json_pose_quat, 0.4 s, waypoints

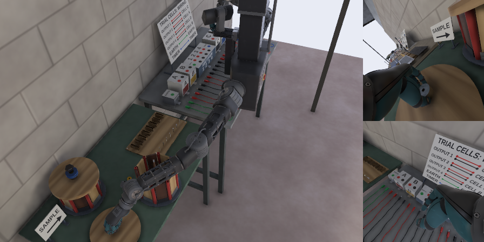R 252 -321 337, -38 28 -88, 92 6 -38, 13, tips 15 27 125, 15 66 126, 6 43 74, -10 40 66. L 397 954 40, 6 12 -99, -47 -87 -14, 30, tips 16 -29 125, 25 -75 125, 3 -72 125, -10 -41 66. Base. Camera -206 1506 1434, 27 -65 -71, -94 -33 -6
{"right": {"position": [0.252, -0.321, 0.337], "rotation": [0.241, -0.686, -0.686, 0.039], "gripper": 0.013, "thumb": [0.015, 0.027, 0.125], "index": [0.015, 0.066, 0.126], "middle": [0.006, 0.043, 0.074], "ring": [-0.010, 0.040, 0.066]}, "left": {"position": [0.397, 0.954, 0.040], "rotation": [0.066, -0.968, 0.241, -0.016], "gripper": 0.030, "thumb": [0.016, -0.029, 0.125], "index": [0.025, -0.075, 0.125], "middle": [0.003, -0.072, 0.125], "ring": [-0.010, -0.041, 0.066]}, "base": [0.000, 0.000, 0.000]}

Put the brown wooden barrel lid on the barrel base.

{"right": {"position": [0.252, -0.320, 0.337], "index": [0.015, 0.066, 0.125], "middle": [0.006, 0.043, 0.073], "ring": [-0.010, 0.040, 0.065]}, "left": {"position": [0.396, 0.951, 0.100], "rotation": [0.068, -0.968, 0.242, -0.017], "gripper": 0.015, "thumb": [0.016, -0.054, 0.118], "index": [0.023, -0.063, 0.123], "middle": [0.004, -0.060, 0.121], "ring": [-0.010, -0.040, 0.065]}}
